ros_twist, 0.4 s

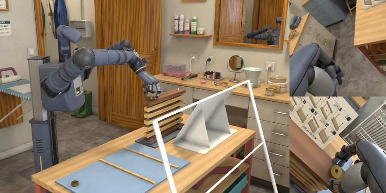R 571 -150 260, 0 0 -100, 95 -32 0, 33, tips 15 23 124, 24 71 126, 7 70 125, -10 40 66, -21 39 60. L 422 430 274, 3 0 -100, -100 3 -3, 0, tips 21 -44 80, 17 -47 124, 6 -44 74, -10 -40 66, -22 -39 60. Base. Camera 760 -1720 687, -14 96 -26, 99 14 0

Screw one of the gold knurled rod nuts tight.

right_twist: {linear: {x: -0.003, y: -0.002, z: 0.001}, angular: {x: -0.01, y: 0.00, z: 1.87}}
right_gripper: {position: 0.033}
right_thumb: {thumb_x: 0.000, thumb_y: 0.000, thumb_z: 0.000}
right_index: {index_x: 0.000, index_y: 0.000, index_z: 0.000}
right_middle: {middle_x: 0.000, middle_y: 0.000, middle_z: 0.000}
right_ring: {ring_x: 0.000, ring_y: 0.000, ring_z: 0.000}
right_little: {little_x: 0.000, little_y: 0.000, little_z: 0.000}
left_twist: {linear: {x: 0.000, y: 0.000, z: 0.000}, angular: {x: 0.00, y: 0.00, z: 0.00}}
left_gripper: {position: 0.000}
left_thumb: {thumb_x: 0.000, thumb_y: 0.000, thumb_z: 0.000}
left_index: {index_x: 0.000, index_y: 0.000, index_z: 0.000}
left_middle: {middle_x: 0.000, middle_y: 0.000, middle_z: 0.000}
left_ring: {ring_x: 0.000, ring_y: 0.000, ring_z: 0.000}
left_little: {little_x: 0.000, little_y: 0.000, little_z: 0.000}
cmd_vel: {linear: {x: 0.000, y: 0.000}, angular: {z: 0.000}}
